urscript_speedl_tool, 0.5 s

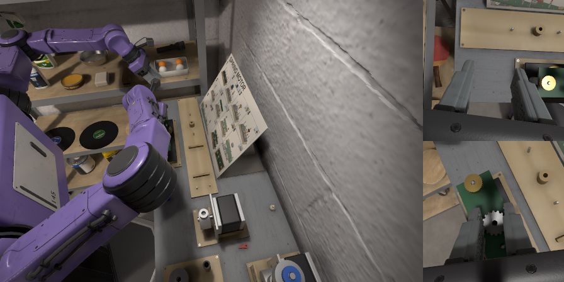R -210 580 574, 4 84 54, 100 0 -8, 26. L -242 533 738, 49 87 4, 6 0 -100, 46. Base. Camera 721, -1 79 61, 100 2 0

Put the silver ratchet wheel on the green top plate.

speedl(in_tool([0.001, -0.006, 0.008, 0.00, 0.00, 0.00]), a=5) # right
rq_move(196) # right
speedl(in_tool([0.000, 0.000, 0.000, 0.00, 0.00, 0.00]), a=5) # left
rq_move(130) # left
set_base([0.000, 0.000, 0.000])
